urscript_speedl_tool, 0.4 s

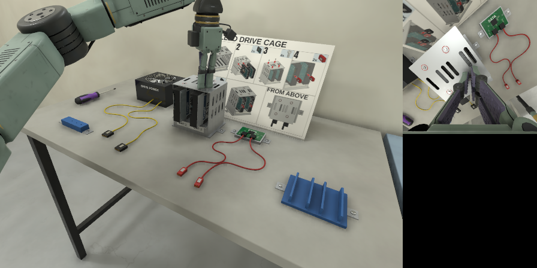R 16 204 638, 0 100 0, 39 0 -92, 5. Base. Camera 368, 2 51 86, 100 -4 0

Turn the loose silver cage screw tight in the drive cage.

speedl(in_tool([-0.004, 0.012, 0.000, 0.00, 0.01, 2.06]), a=5)
rq_move(252)
set_base([0.000, 0.000, 0.000])
